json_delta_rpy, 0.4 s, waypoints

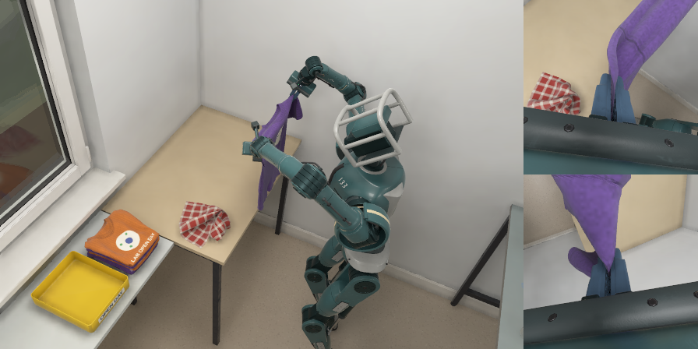R 336 -453 446, 34 -17 -93, 89 -28 37, 3. L 447 -114 422, 15 -68 -72, -99 -15 -6, 3. Base. Camera 346 1251 1649, 3 -71 -70, -99 -12 7

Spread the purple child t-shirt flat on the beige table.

{"right": {"position": {"x": -26.4, "y": -2.5, "z": -11.6}, "rotation": {"roll": 0.4, "pitch": 1.2, "yaw": 0.0}, "grip": 0.06}, "left": {"position": {"x": -26.5, "y": -2.3, "z": -13.5}, "rotation": {"roll": 0.0, "pitch": 0.1, "yaw": -0.1}, "grip": 0.05}}
